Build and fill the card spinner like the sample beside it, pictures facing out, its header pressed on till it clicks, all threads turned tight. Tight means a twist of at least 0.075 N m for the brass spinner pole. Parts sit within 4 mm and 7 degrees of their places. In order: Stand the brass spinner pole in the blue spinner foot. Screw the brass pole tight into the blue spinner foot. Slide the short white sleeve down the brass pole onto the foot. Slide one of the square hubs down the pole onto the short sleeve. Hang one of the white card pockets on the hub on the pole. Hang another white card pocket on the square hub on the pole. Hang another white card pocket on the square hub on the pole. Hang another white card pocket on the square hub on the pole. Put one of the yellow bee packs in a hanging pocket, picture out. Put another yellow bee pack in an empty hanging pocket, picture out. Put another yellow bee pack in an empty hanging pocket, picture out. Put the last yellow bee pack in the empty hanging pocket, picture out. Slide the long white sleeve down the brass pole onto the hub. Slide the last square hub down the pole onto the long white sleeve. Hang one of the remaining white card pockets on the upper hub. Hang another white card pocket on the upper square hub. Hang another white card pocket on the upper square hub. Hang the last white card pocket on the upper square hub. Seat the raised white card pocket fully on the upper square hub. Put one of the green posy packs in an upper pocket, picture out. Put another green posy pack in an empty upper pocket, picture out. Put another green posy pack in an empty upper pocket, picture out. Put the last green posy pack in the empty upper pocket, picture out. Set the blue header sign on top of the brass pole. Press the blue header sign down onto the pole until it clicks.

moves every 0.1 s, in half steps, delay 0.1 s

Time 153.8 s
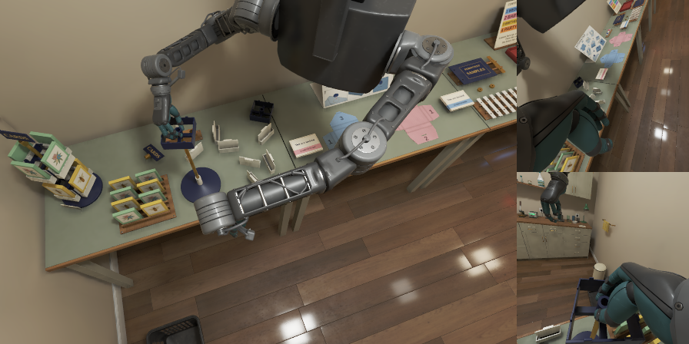C562 R430714409534593485468497405015t514531624i523558625m506564625r490543556e463691516 L486698317490596474466472410023t515472625i524434626m506434625r490460566e558644346

R500508500
hold
hold
Rt502518494m499490495
hold
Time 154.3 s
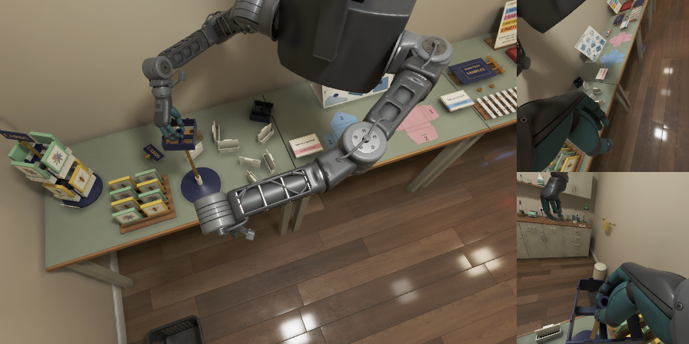C562 R430716409534593485468497405015t514531624i523558625m506564625r490543556e464691516 L486698317490596474466472410023t515472625i524434626m506434625r490460566e558644346

R500502500
R500518500
R500542500
R500572500
R500596500
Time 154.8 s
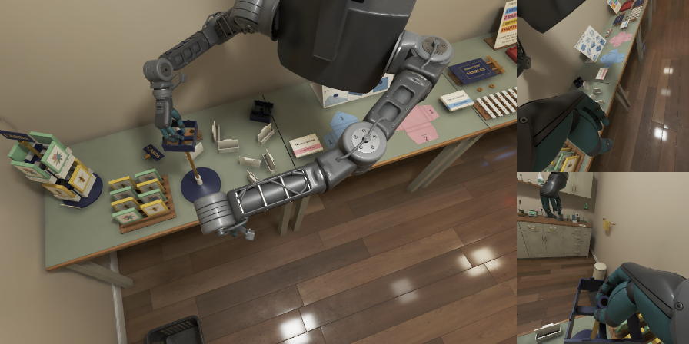C562 R430720409534593485468497405015t514531624i523558625m506564624r490543556e465692516 L486698317490596474466472410023t515472625i524434626m506434625r490460566e558644346

R500608500
R500612500
R500612500
R500612500
R499612498
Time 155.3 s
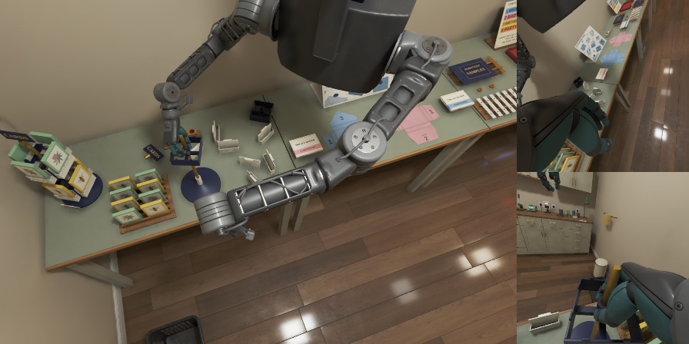C562 R430747409534593486468497405015t514531624i523558625m506564624r490543556e471697513 L486698317490596474466472410023t515472625i524434626m506434625r490460566e558644346

R500612500
R500612500
R500610500
R500606500
R500598500
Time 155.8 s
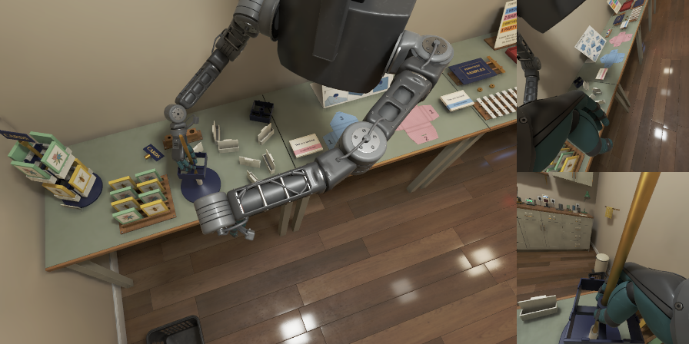C562 R430776409534593486468497405015t515531624i523558625m506564624r490543556e473704506 L486698317490596474466472410023t515472625i524434626m506434625r490460566e558644346

R500578500
R500556500
R500534500
R499520498t500516495i499493497m500492497
Rt500512497i500495498m500494498
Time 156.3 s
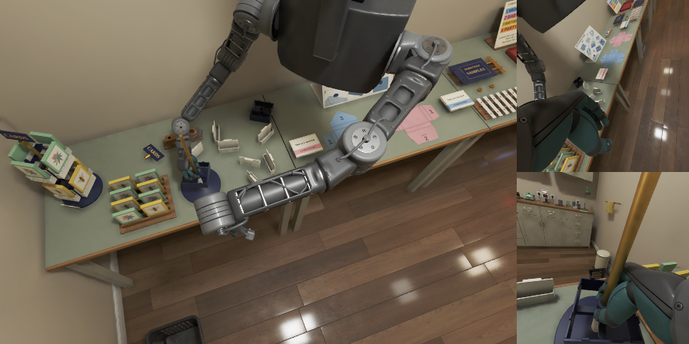C562 R430794409534593486468497405015t514531624i523558625m506564624r490543556e474709497 L486698317490596474466472410023t515472625i524434626m506434625r490460566e558644346

R500502500
Rt500515496i499494498m500493497
Rt500517495m500492497
Rt500514496m500493497
Rt500505499i500498499m500497499
Rt500499500i500501500m500501500
Rt500497500i500503500m500503500
Rt500495500i500505500m500505500
Rt500493499i500511500m500508500r500498504
